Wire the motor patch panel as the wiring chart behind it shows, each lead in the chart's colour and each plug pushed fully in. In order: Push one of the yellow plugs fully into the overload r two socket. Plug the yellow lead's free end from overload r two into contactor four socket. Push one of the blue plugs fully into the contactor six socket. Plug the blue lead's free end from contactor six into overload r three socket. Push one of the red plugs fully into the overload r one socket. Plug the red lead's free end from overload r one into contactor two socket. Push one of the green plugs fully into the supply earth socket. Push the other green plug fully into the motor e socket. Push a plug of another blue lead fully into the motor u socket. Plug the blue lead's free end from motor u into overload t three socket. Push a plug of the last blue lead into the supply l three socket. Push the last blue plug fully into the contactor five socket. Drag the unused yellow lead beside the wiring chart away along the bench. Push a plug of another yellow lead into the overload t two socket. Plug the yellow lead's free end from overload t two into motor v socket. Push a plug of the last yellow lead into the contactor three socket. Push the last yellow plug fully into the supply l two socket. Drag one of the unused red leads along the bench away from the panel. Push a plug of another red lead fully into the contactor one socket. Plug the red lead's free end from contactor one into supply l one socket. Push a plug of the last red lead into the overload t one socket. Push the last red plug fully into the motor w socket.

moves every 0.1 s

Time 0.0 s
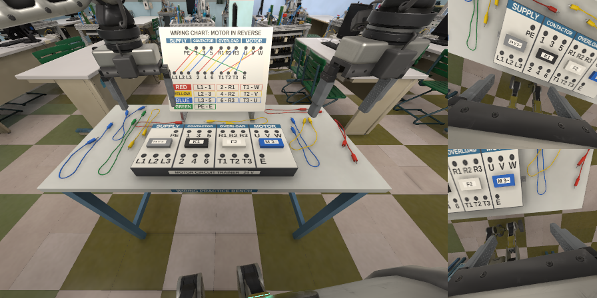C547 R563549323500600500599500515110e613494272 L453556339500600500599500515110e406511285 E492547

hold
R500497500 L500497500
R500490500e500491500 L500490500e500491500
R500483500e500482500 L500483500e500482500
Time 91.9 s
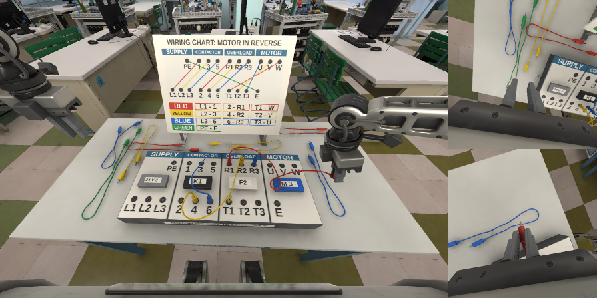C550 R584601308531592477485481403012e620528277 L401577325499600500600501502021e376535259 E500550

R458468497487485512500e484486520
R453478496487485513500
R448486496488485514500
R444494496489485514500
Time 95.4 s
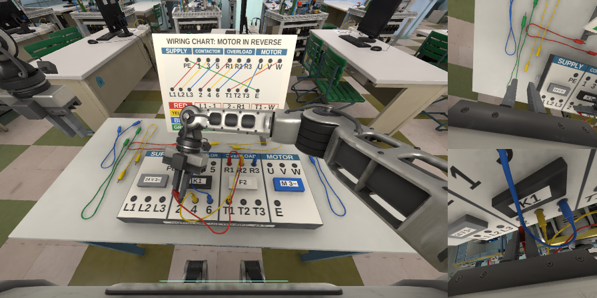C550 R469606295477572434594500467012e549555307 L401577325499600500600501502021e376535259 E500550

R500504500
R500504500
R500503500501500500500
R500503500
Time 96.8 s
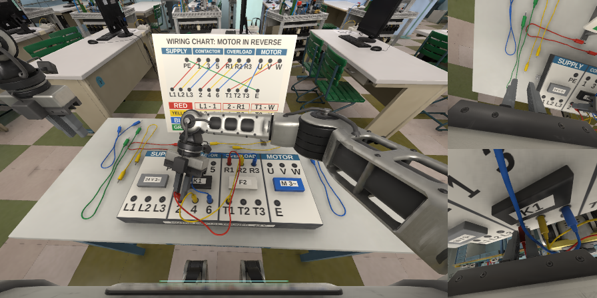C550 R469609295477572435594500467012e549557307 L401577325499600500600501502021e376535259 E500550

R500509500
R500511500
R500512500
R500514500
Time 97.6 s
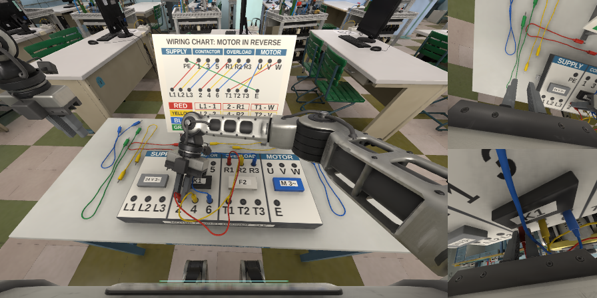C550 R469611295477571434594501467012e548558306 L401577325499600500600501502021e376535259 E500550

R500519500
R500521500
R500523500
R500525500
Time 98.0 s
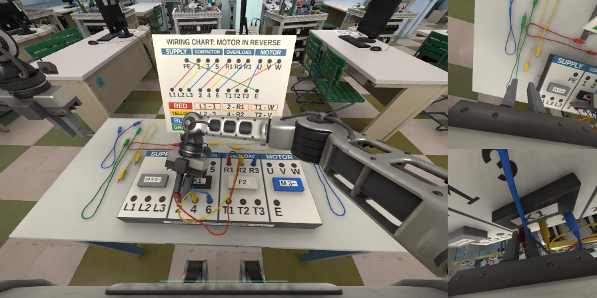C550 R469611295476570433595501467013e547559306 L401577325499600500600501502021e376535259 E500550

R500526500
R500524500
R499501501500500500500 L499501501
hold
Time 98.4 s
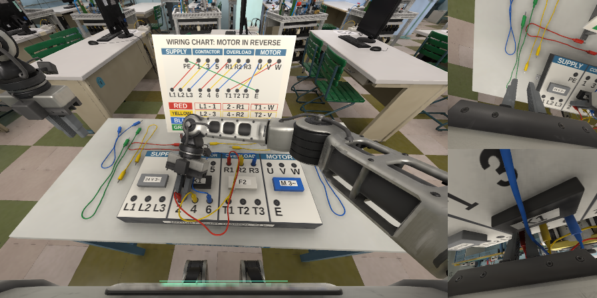C550 R469612295477570432594500467013e547559306 L401577325499600500600501502021e376535259 E500550

hold
hold
hold
hold
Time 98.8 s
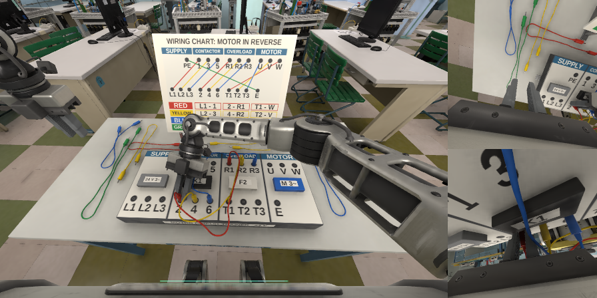C550 R469612295477570432595500468012e547559305 L401577325499600500600501502021e376535259 E500550

hold
R499500501
R499499501
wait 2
R499499501500500500510
R499499501500500500509
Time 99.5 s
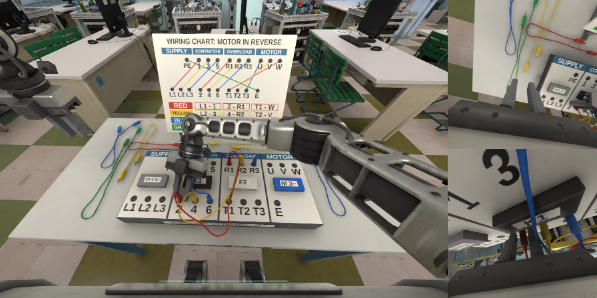C550 R469612295477570432595499468022e547559305 L401577325499600500600501502021e376535259 E500550

hold
hold
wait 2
R502497503 L500502505501500500500
R503494507 L500503511504500500500
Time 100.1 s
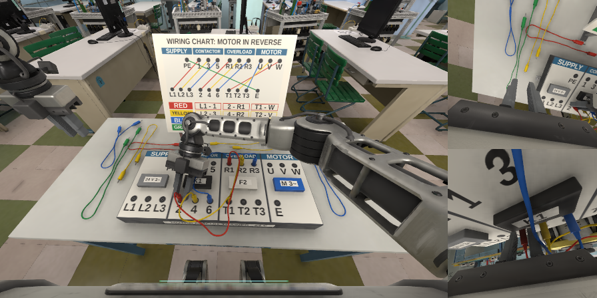C550 R470611296477570432595499468021e547559306 L401577326499600501600501502021e376535259 E500550

R505489515 L500506522507501499500
R507484521 L499509533510502499500
R511478524501500500500 L499513545514502499500
R515473523502500500500 L500515553518502499500
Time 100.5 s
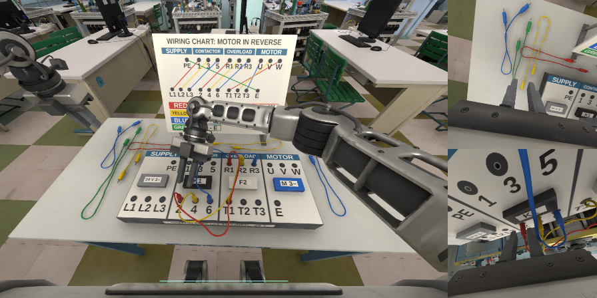C550 R473603304477571433595500467021e548555307 L401582342501598518600499499021e378536263 E500550

R522469519504499500500 L499516557519502499500
R529467513507498500500 L499517558520502499500
R537470509509497499500 L499521557520501499500
R544476507509497499500 L499524553520501500500
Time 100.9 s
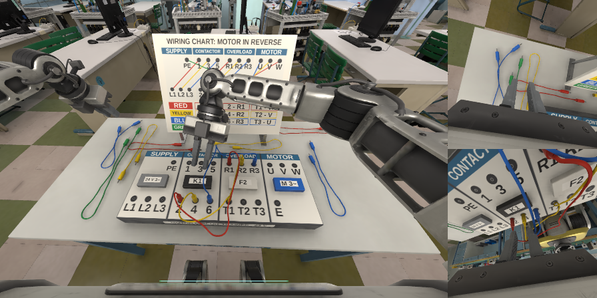C550 R484592310479577439595503470021e560546310 L400588363503591541600498497021e382541270 E500550

R550486507509496499500 L499529547519502500500
R555493508510496499500e547486493 L500533539518502500500
R557496508510496499500e550485488 L499535529515501500500
R558497508509496499500 L500533520511501500500
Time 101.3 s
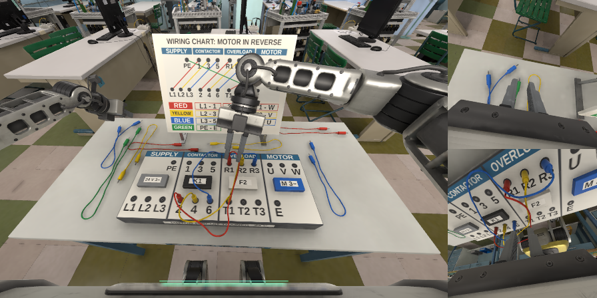C550 R510587314483586452597506476021e581539307 L400603381504577563600500494021e386549275 E500550

R558497507509496498500 L500527512507500500500
R557497508510496498500 L500519506
R557497508510496498500 L500511501501500500500
R558497508509496498500 L500505500
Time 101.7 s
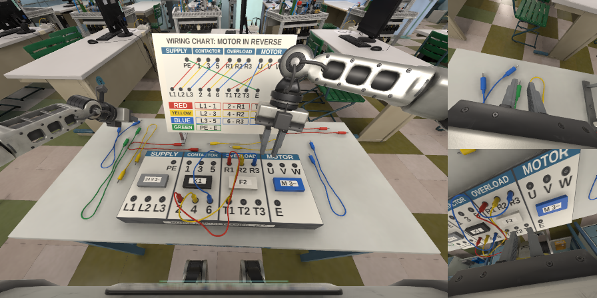C550 R535586317487592464598507483021e600536298 L400610383504575567600500494021e388554277 E500550

R558497508509496498500
R557496508510496498500e534491469
R557496508510496497500 L500500500e499495500
R557496508509496497500 Le499495500
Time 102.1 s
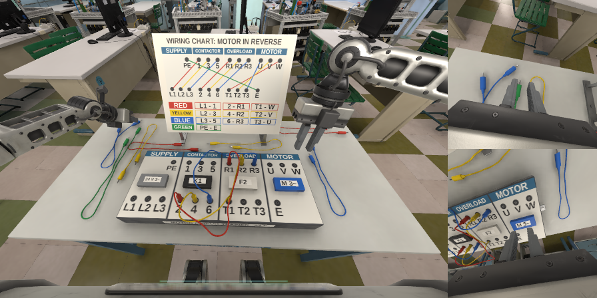C550 R559584321492597477599506490021e614533285 L400611383504575567600500494021e388553277 E500550

R558497508509496497500
R558497508509496497500
R557496508509495497500
R556495509509495497500
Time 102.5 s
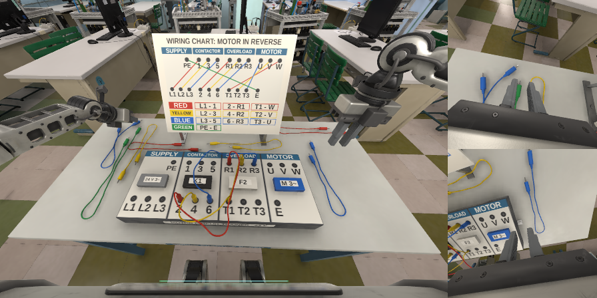C550 R581583324495599488600504496021e624532271 L400611383504575567600500494021e388553277 E500550

R551493508509496497500
R543491506507497497500
R529489504505498498500
R517488503503499499500
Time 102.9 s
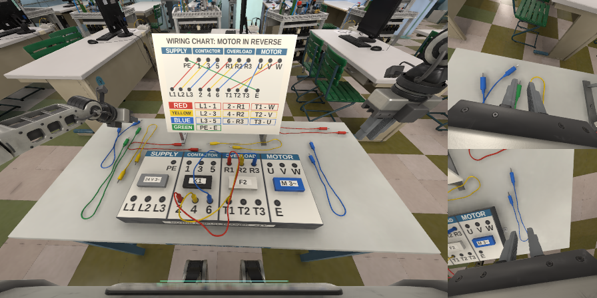C550 R600578327499600499600501501021e628532262 L400611383504575567600500494021e388553277 E500550

R508491502
R502495500
R499498500
hold
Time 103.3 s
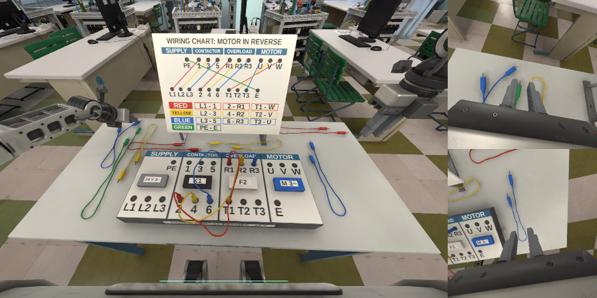C550 R601576327499600500600501501021e628531261 L400611383504575566600500494021e388553277 E500550

hold
hold
L500505499
L499512499
L499521499
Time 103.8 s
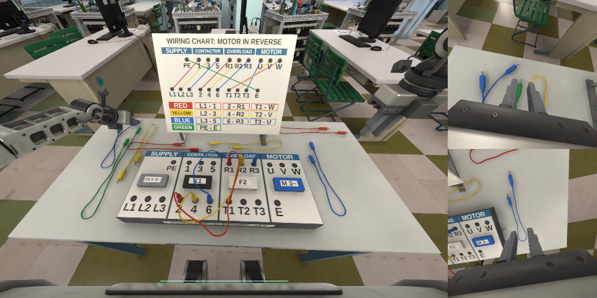C550 R601576327499600500600501501021e628531261 L399614383504575566600500494021e389554277 E500550

L500527500
L500527499
L499522499
L499514499
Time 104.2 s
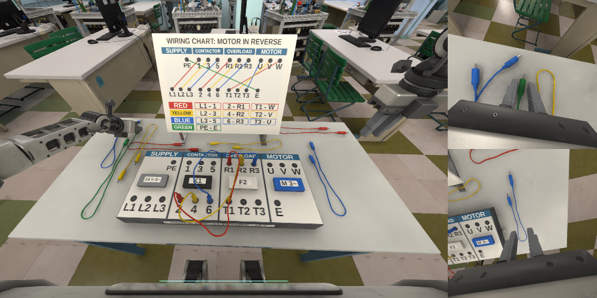C550 R601576327499600500600501501021e628531261 L399624382504575566600500494021e391558278 E500550

L500507500
hold
hold
L500500500500500500479
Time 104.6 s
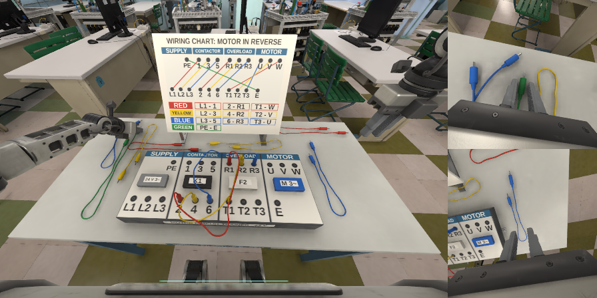C550 R601576327499600500600501501021e628531261 L399625383504575567600500494021e392559279 E500550

hold
hold
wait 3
L500497500
L500493500
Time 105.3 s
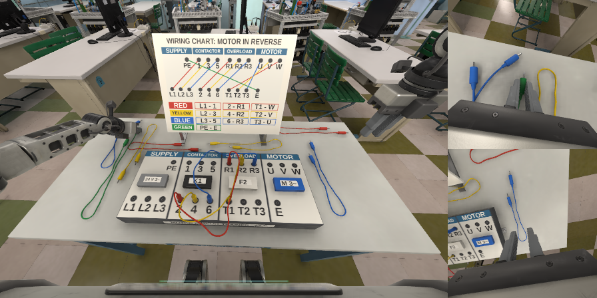C550 R601576327499600500600501501021e628531261 L399625383504575567600500494012e392559279 E500550

L501487498499500498500
L504481496497499496500
L508473493493498493500
L512468489490496489500
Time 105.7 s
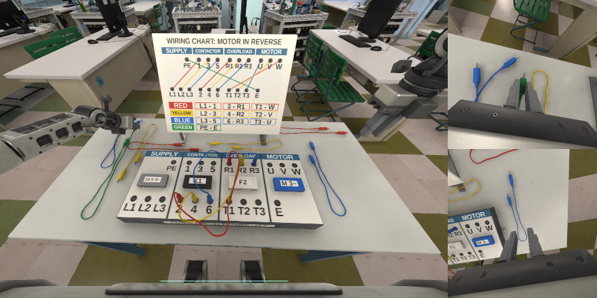C550 R601576327499600500600501501021e628531261 L401617381507577563600494496012e389555277 E500550

L516464484486494485500
L520463481482493482500
L523463478478492481500
L525465475476491481500
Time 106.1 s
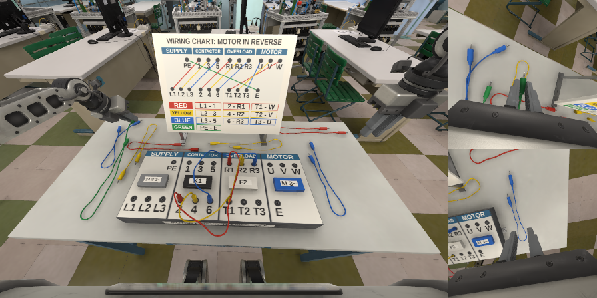C550 R601576327499600500600501501021e628531261 L409602373522587544595471510012e387548278 E500550

L527470472474490482500
L530475470473490484500
L533482468473490486500
L535489466472490487500
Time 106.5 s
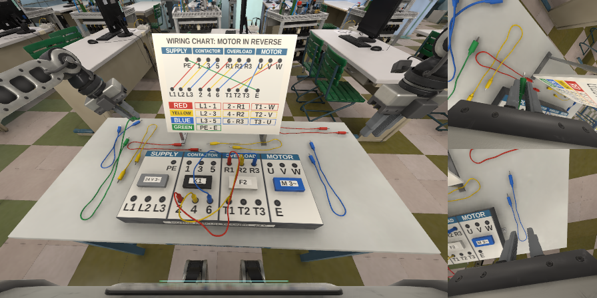C550 R601576327499600500600501501021e628531261 L421591361539591515583458537012e389544281 E500550

L536495463471490489500
L537498461470490491500
L538500461469491492500
L536501463469491494500
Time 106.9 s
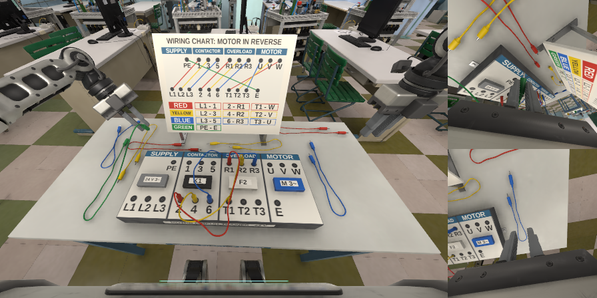C550 R601576327499600500600501501021e628531261 L437589345552584484570469565012e392546284 E500550

L533506466471493496500
L528512471475494498500
L521519478480495499500
L514524484485497499500
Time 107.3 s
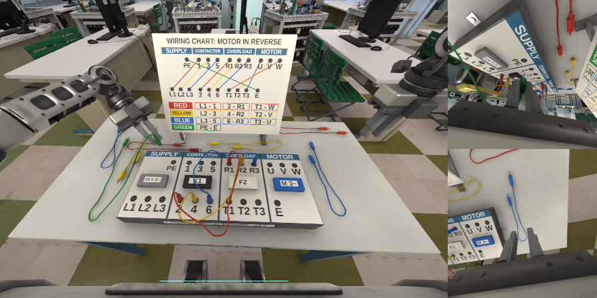C550 R601576327499600500600501501021e628531261 L449594332558571460562494578012e395551286 E500550

L510526490491498500500
L507526495495499500500
L507520498
L507514499
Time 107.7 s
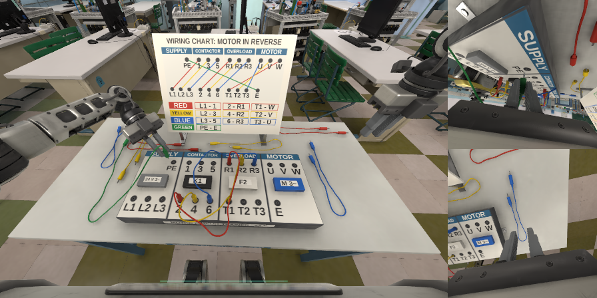C550 R601576327499600500600501501021e628531261 L453604330559566454561501579012e399556287 E500550

L508508498
L508503498
L506500499
L503500500
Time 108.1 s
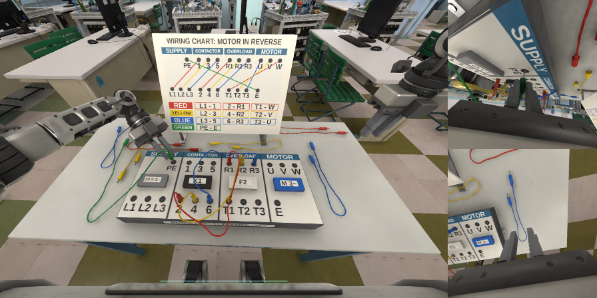C550 R601576327499600500600501501021e628531261 L456606329559566454561501579012e399557287 E500550

L501500500
hold
hold
L500500500
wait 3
L500500499502500501500
L500501499
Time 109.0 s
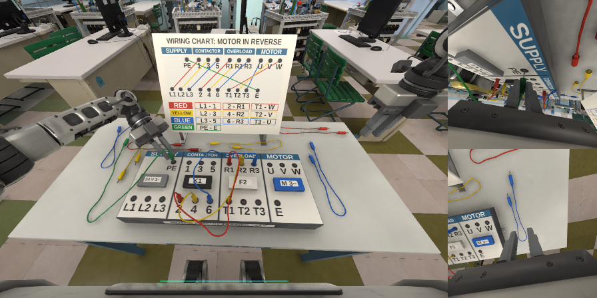C550 R601576327499600500600501501021e628531261 L456606329559567455561500579012e399557287 E500550

L500503499501500501500
L500505500
L500506500
L500506500
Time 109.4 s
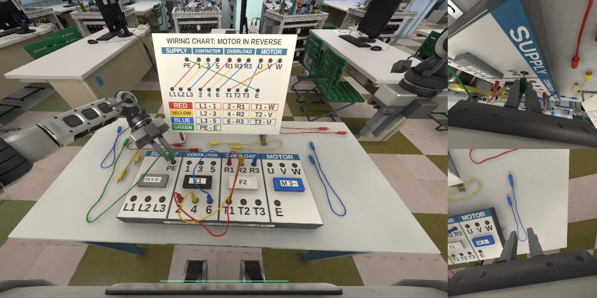C550 R601576327499600500600501501021e628531261 L456608329558568455561500579012e399557287 E500550

L500507500
L500508500e501499501
L500509500
L500508500
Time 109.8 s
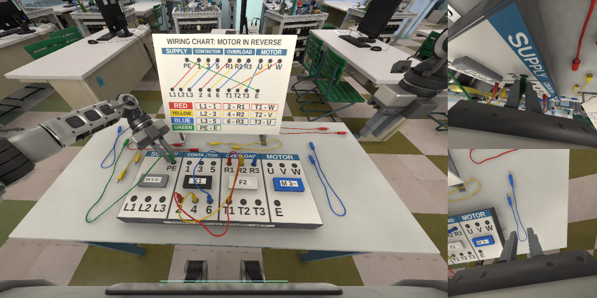C550 R601576327499600500600501501021e628531261 L456609329558568455561500579012e399557287 E500550

L500510500
L501512500
L501514500
L501513500
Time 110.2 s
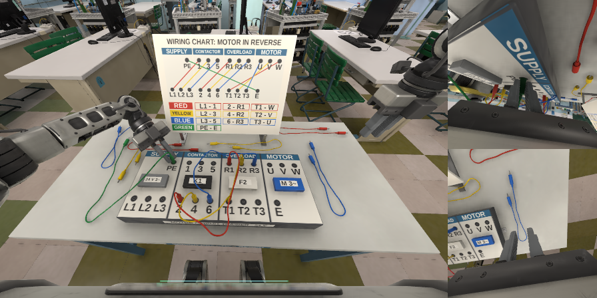C550 R601576327499600500600501501021e628531261 L456611329559567455561500579013e400558288 E500550

L500514499
L501517499
L501519499
L501522499
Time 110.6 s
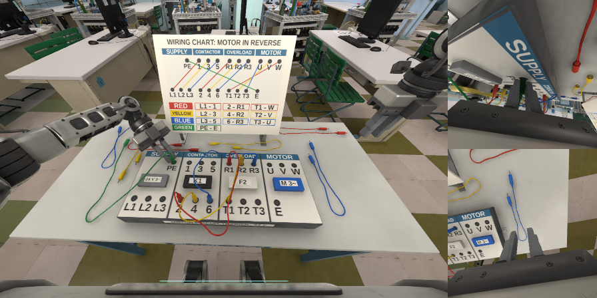C550 R601576327499600500600501501021e628531262 L456611329560566455561499579012e401559289 E500550

L501524499
L500501502500500500500
L500496502500500500500
hold
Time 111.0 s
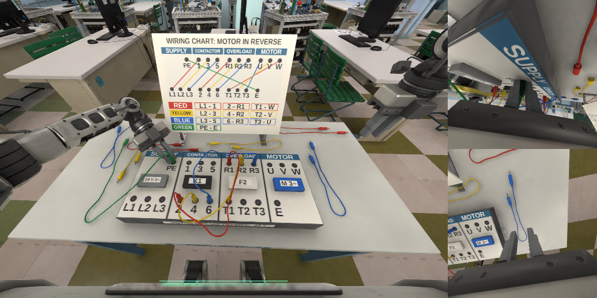C550 R601577327499600500600501501021e628531261 L456612329559565453561500579013e401559288 E500550

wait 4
L500495502
hold
hold
L500500500500500500500
hold
hold
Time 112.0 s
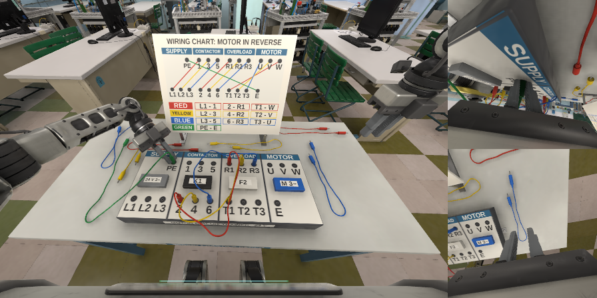C550 R601576327499600500600501501021e628531261 L456612329559566454561500579012e401559288 E500550

R500501500
L500500500500500500510
L500500500500500500509
hold
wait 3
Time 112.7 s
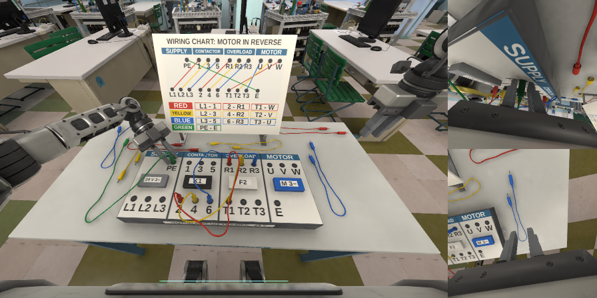C550 R601576327499600500600501501021e628531261 L456612329559566454561500579021e401559288 E500550

L498495502
L496490504500500499500
L492485507501500499500
L489483508503500500500
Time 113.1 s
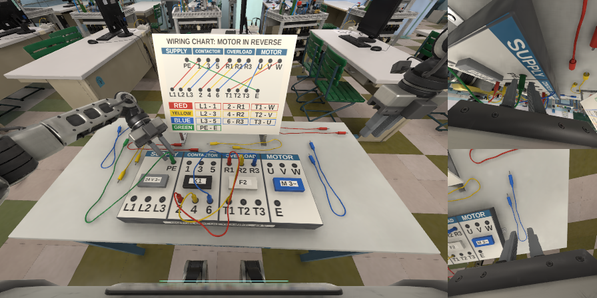C550 R601576327499600500600501501021e628531261 L454607331560566455561499579021e400557288 E500550

L485477511508501501500
L481473514513502501500
L477471515519503502500
L475471516523504504500
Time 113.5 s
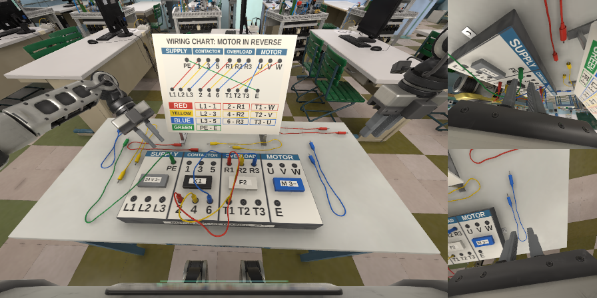C550 R601576327499600500600501501021e628531261 L445596336556576469564483575021e395551285 E500550

L471475518527506506500
L468481520529507507500
L463489521529508509500
L460493522529509511500
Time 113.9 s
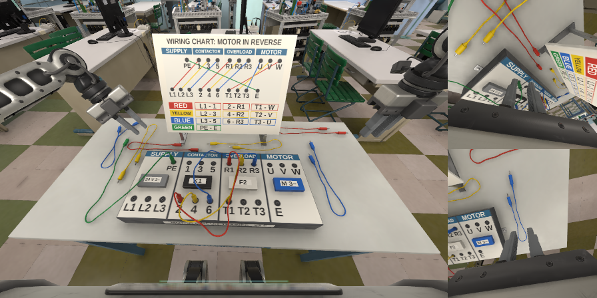C550 R601576327499600500600501501021e628531261 L431589345544590499575464556021e387545278 E500550

L458497523528509512500
L457500524527509514500
L457503523526509516500
L458505523526509517500
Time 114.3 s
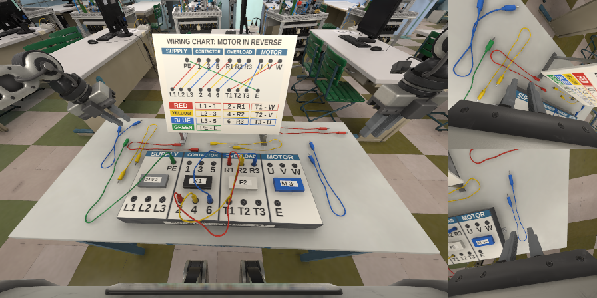C550 R601576327499600500600501501021e628531261 L412589355526592530589465530021e381543269 E500550

L461511521524509519500
L464517519523508520500
L469524516521507519500
L474529513518505518500
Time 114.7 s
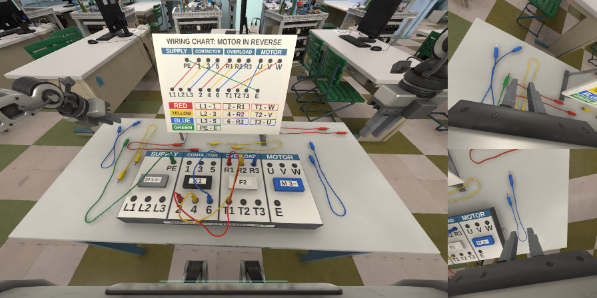C550 R601576327499600500600501501021e628531261 L398597362506582557598486510021e378544262 E500550

L482530510513504515500
L488527507509503511500
L493522504506501506500
L497517501503501503500
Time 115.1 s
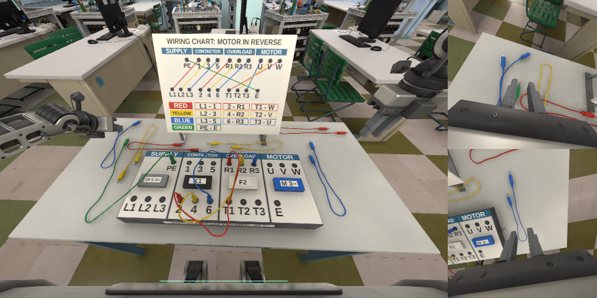C550 R601576327499600500600501501021e628531261 L393607365497575566600499506021e378548260 E500550

L499510500
L499505500
L500502500500499500500
hold
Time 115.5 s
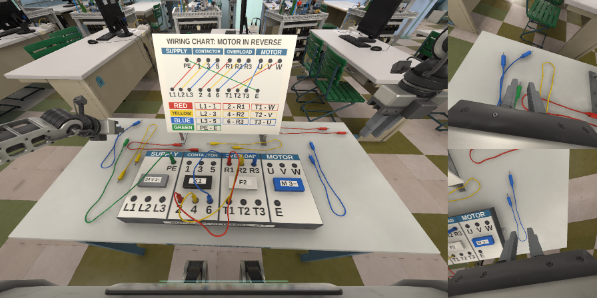C550 R601576327499600500600501501021e628531261 L393610365497574567600500506021e379549261 E500550

hold
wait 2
L500505500500501500500
L500511499500502500500
L500521498500504500500e502503504
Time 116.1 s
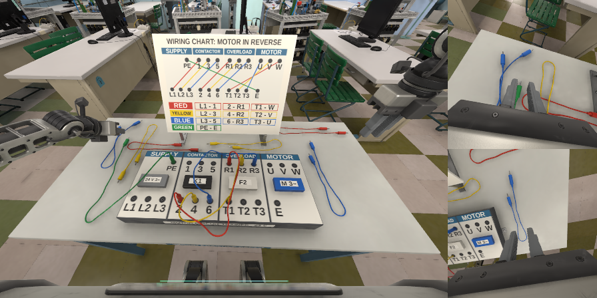C550 R601576327499600500600501501021e628531261 L393611365497574567600500505021e379549261 E500550

L500527498500505500500
L500526499500504500500
L500522499500503500500
L500514499
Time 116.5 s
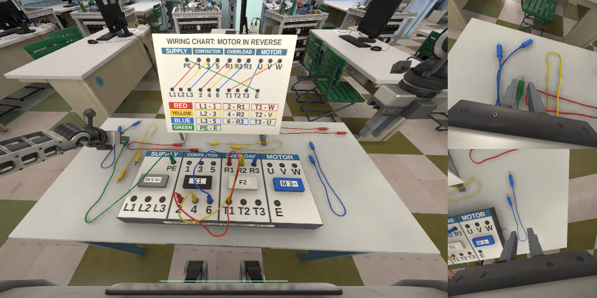C550 R601576327499600500600501501021e628531261 L393622364501574567600500498021e380552263 E500550

L500508499
hold
hold
L500500500500500500491
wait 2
